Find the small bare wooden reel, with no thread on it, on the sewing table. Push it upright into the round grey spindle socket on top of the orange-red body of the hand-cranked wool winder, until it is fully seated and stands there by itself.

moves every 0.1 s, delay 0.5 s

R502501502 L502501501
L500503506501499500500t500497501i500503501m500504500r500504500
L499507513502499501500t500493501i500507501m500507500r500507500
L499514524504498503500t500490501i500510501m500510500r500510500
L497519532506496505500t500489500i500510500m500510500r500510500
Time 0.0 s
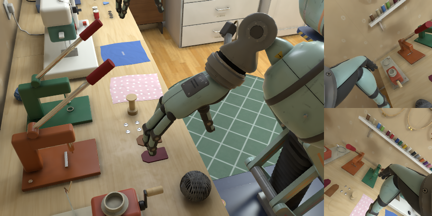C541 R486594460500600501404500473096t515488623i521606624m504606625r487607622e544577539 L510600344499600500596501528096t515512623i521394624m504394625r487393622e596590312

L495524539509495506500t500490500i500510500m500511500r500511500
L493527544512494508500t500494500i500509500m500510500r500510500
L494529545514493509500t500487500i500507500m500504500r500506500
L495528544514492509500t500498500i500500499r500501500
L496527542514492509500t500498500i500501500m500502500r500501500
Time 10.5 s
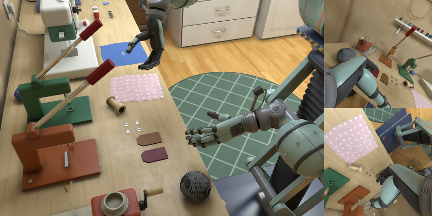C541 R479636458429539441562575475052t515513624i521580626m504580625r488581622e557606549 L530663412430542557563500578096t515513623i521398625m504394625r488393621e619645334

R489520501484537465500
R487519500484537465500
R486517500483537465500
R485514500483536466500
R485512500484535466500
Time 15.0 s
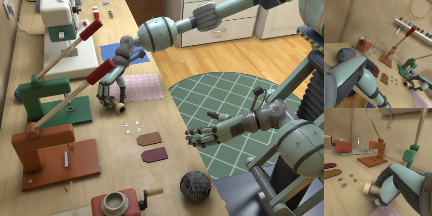C541 R459679455514589457428479434034t515521624i521570626m504571625r488571622e547624517 L530663412430542557563500578096t515513623i521398625m504394625r488393621e619645334

R503495502i499487497m500494499
R504489502
R505484502
R506482502
R505482503
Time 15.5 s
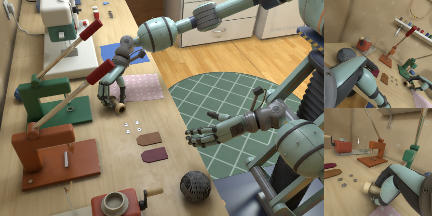C541 R459679455514589457428480434031t516523624i521569625m504569625r487568622e547624517 L530663412430542557563500578096t515513623i521398625m504394625r488393621e619645334

R504484503
R504489502499500500500
hold
R502500501
hold
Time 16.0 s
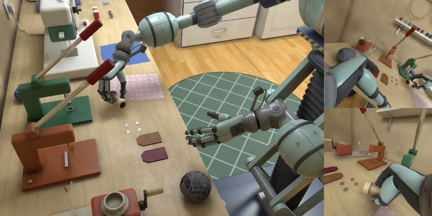C541 R461671456514590458428480434031t516523624i520569626m504568625r487567622e548622523 L530663412430542557563500578096t515513623i521398625m504394625r488393621e619645334

hold
R507496493
R511492483t499521494
R516488473500499501500
R519485467501498503500
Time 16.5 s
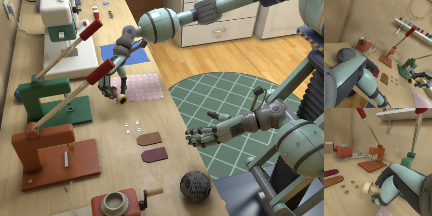C541 R461669456514589457428479434031t516523624i520569626m504568625r487567622e548621524 L530663412430542557563500578096t515513623i521398625m504394625r488393621e619645334

R522483463502495508500
R523482462503493513500
R522484464504491516500
R519486467504490516500
R516487470504490516500
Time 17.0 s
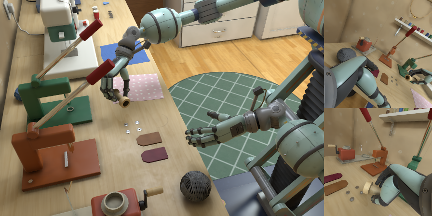C541 R466664445513590458429478433031t515523624i520569626m504568625r487567622e548620526 L530663412430542557563500578096t515513623i521398625m504394625r488393621e619645334

R515488471504490516500
R514490473504491516500
R512491474504491516500
R511490474504490516500
R510490475504490516500
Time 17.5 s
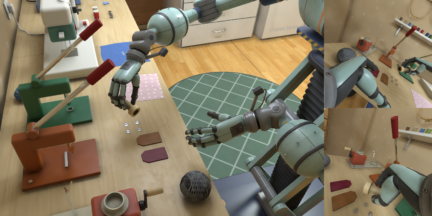C541 R475657427495594465448467421031t515523624i520569626m504568625r487568622e547619525 L530663412430542557563500578096t515513623i521398625m504394625r488393621e619645334

R510492475504491515500
R509493475504491515500
R508492476504490516500e489496473
R507492476504490516500e489494473
R506493476504491516500e490495472
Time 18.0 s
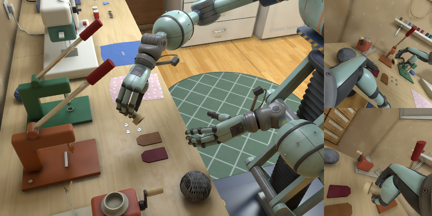C541 R480651412473591469474462411031t515523624i520569626m504568625r487568622e545619519 L530663412430542557563500578096t515513623i521398625m504394625r488393621e619645334

R505494475504491516500
R505494475504490516500
R504493475504490516500
R504493475504490516500
R504493474504491516500
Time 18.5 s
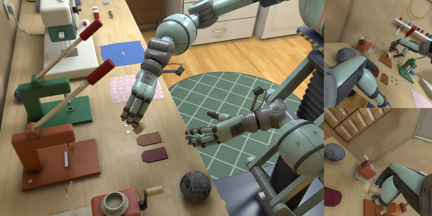C541 R482647399453583470500466406031t515523624i520569626m504568625r487568622e541618511 L530662412430542557563500578096t515513623i521398625m504394625r488393621e618645334

R505493473504491515500
R505494472504490515500e491486466
R504493471504490516500e491483465
R504493470504490516500
R503494466504490516500
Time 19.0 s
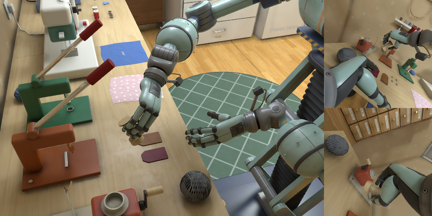C541 R482643385437569466525477406031t515523624i520569626m504568625r487568622e538616501 L530663412430542557563500578096t515513623i521398625m504394625r488393621e619645334

R501496463504490515500
R498499461503492513500
R495500462502494511500
R493501466501497507500
R494501473e516495444
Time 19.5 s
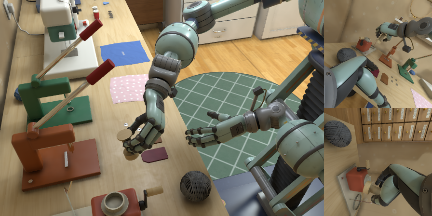C541 R481639368426553458546494411031t515523624i520569626m504568625r487568622e535610487 L530663412430542557563500578096t515513623i521398625m504394625r488393621e618645334

R498501481e517498451
R501499488e516500459
R504499496
R505497502500500500500
R506497506
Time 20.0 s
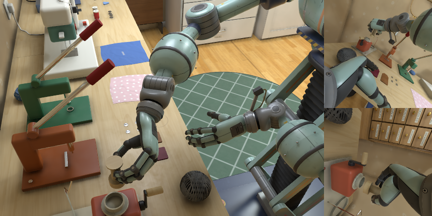C541 R476639347423542452555505416031t515523624i520569626m504568625r487568622e537603464 L530663412430542557563500578096t515513623i521398625m504394625r488393621e618645334

hold
hold
Rt499521495i500488496m500495498r501496499
hold
R506495505
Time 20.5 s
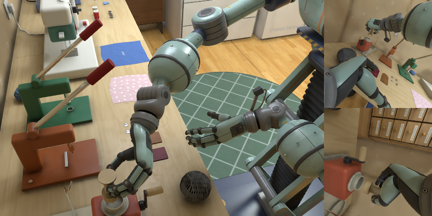C541 R474640343423543452555505417031t515523624i520569626m504568625r487568622e540602456 L530663412430542557563500578096t515513623i521398625m504394625r488393621e618645334

R506494506
hold
hold
R506496505
hold
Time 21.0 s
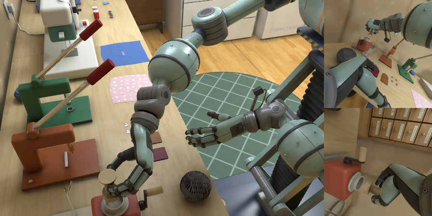C541 R474640343423543452555505417031t514522624i521568625m504568625r488568622e540602457 L530663412430542557563500578096t515513623i521398625m504394625r488393621e619645334

R507499504
R509503504
R509506504e509506485
R508507505e509506484
R506506505e511507483
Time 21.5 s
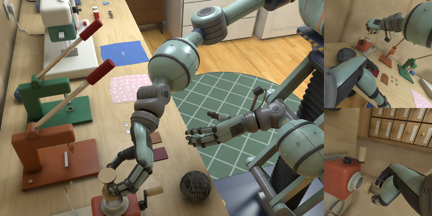C541 R474639343423543452555505417031t514522624i521568625m504568625r488568622e540602457 L530663412430542557563500578096t515513623i521398625m504394625r488393621e619645334

R506504505e511507484
R507503505
R507503505t501522494i500489497
R506503506
R506503506
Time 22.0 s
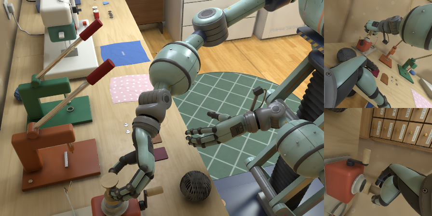C541 R475645343423543452555505417031t514522624i521568625m504568625r488568622e541603456 L530662412430542557563500578096t515513623i521398625m504394625r488393621e618645334

R506503506
R506503506
R506502506e510502484
Re509500485
Rt504521495
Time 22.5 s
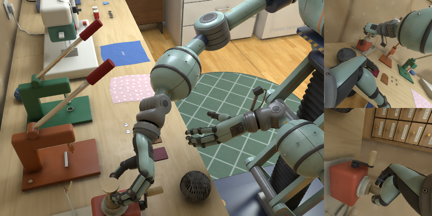C541 R475648342423543452555505417031t514522624i521568625m504568625r488568622e542606454 L530663412430542557563500578096t515513623i521398625m504394625r488393621e618645334

hold
hold
R506497506t503511498i500495499m500498499r500498499
R506496506t499500500i500499500m500499500r500499500
R506495506t500499500i500501500m500501500r500501500
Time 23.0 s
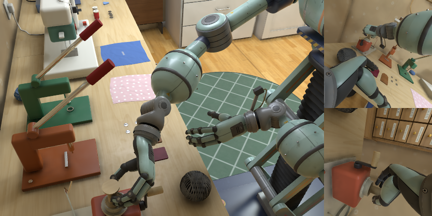C541 R475650342423542452555505417031t512522624i521568625m504568625r488568622e543606453 L530662412430542557563500578096t515513623i521398625m504394625r488393621e618645334

hold
Rt501500500i500501500m500501500r500502500
Ri500501500m500502500
Rt500496500i500505500m500505500r500505500
Rt502492500i500509500m500509500r500511500
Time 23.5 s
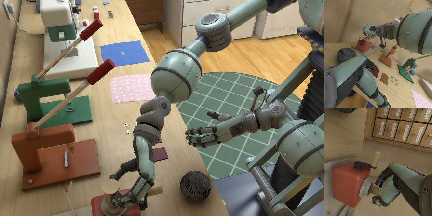C541 R475650342423543452555505417034t511520624i521569625m503569625r488568622e542605454 L530663412430542557563500578096t515513623i521398625m504394625r488393621e618645334

Rt502490500i500511500m500511500r500513500
Rt502494500i500508500
hold
Ri500502500
Rt501500500
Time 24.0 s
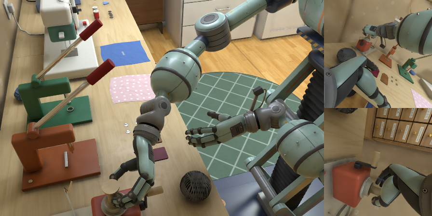C541 R475650343423543452555505417044t512516624i521575625m503575625r488575622e542605454 L530663412430542557563500578096t515513623i521398625m504394625r488393621e618645334

R506494505t501500500i500501500m501501500
R509487507t500496500i500504500m501505500r500504499
R514479508t500493500i500508500m500508500r500508499
R518472510t500490500i500510500m500510500r500510500
R524471510t500489500i500511500m500511500r500511500
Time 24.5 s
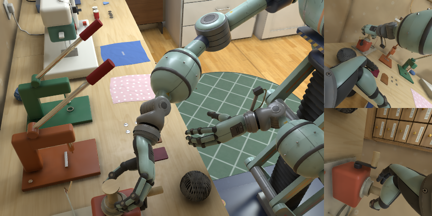C541 R475650343423543452555505417058t515510624i521583625m503583625r488584622e542605454 L530663412430542557563500578096t515513623i521398625m504394625r488393621e618645334

R528473509500499500500t500489500i500508500m500511500r500510500
R528479508t500489499i500510499m500511500r500509500
R525485508t500492499i500508499m500508500r500507500e503472492 Le498497498
R520487509m500505500r500506500e504480493
R519487509500500500500e503487497
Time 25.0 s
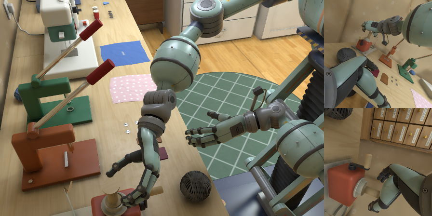C541 R479642345423542452555505416079t515500624i521594625m504594625r487595622e536589460 L530663412430542557563500578096t515513623i521398625m504394625r488393621e618645334

R521485511e501489502
R524482513500500500500e500488505
R522482514e500489507
R519485512500500500500e499495507
R512490507e497505504
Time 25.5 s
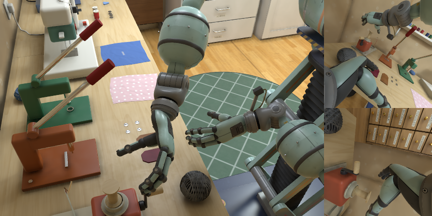C541 R487634349423542452555505416096t515488623i521606624m504606625r487607622e537564458 L530663412430542557563500578096t515513623i521398625m504394625r488393621e619645334

R507496503e496513500
Re496516497
hold
hold
hold
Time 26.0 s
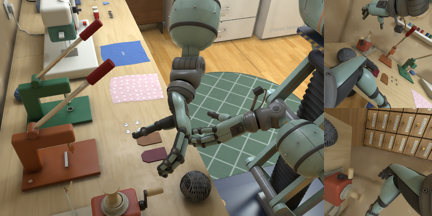C541 R495626355423542453554505416096t515488623i521606624m504606625r487607622e538552462 L530662412430542557563500578096t515513623i521398625m504394625r488393621e619645334

hold
R503500501
hold
R503500500
hold
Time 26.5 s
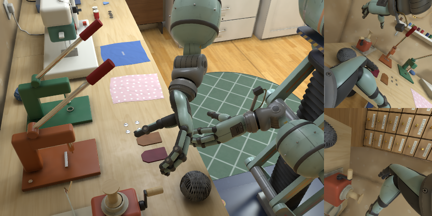C541 R495626355423543453554505416096t515488623i521606624m504606625r487607622e538552463 L530663412430542557563500578096t515513623i521398625m504394625r488393621e619645334

R503500501500500500500
hold
hold
hold
hold
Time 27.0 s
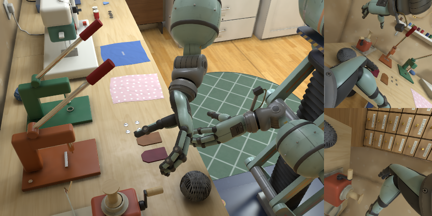C541 R495626355423543453554505416096t515488623i521606624m504606625r487607622e538552462 L530663412430542557563500578096t515513623i521398625m504394625r488393621e619645334

hold
hold
hold
hold
hold
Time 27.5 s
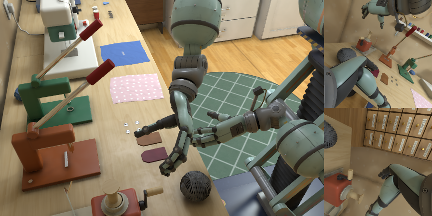C541 R495626355423543453554506416096t515488623i521606624m504606625r487607622e538552462 L530663412430542557563500578096t515513623i521398625m504394625r488393621e619645334

hold
hold
hold
hold
hold
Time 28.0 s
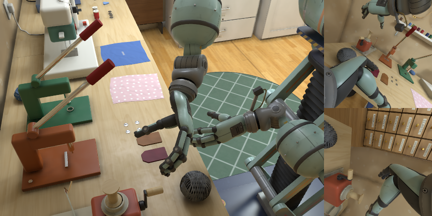C541 R495626355423543453554506416096t515488623i521606624m504606625r487607622e538552462 L530663412430542557563500578096t515513623i521398625m504394625r488393621e619645334

hold
hold
hold
hold
hold
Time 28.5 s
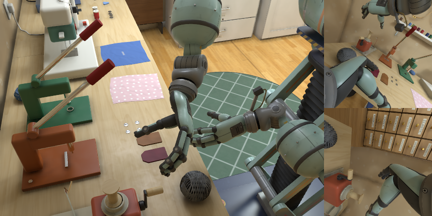C541 R495626355423543453554506416096t515488623i521606624m504606625r487607622e538552462 L530663412430542557563500578096t515513623i521398625m504394625r488393621e619645334

done
